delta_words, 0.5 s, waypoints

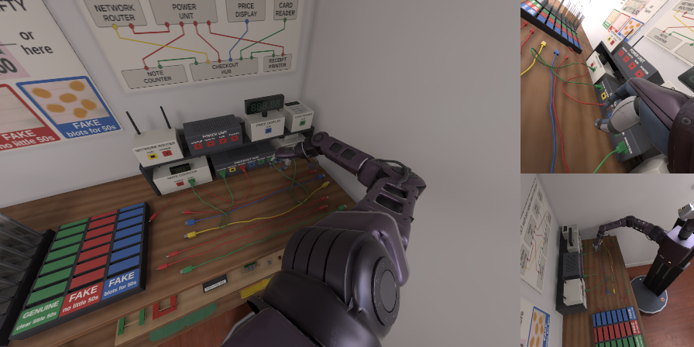R 63 487 519, -32 94 8, -92 -33 20, 13, tips 13 21 105, 13 58 105, 5 36 62, -9 34 55, -18 33 50. Base. Head -52 45. Camera 623, 0 71 71, 100 0 0

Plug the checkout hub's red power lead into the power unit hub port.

R left 2 tipaway 0 open 1t500500500i500500500m500500500r500500500l500500500 B550561521 E501500
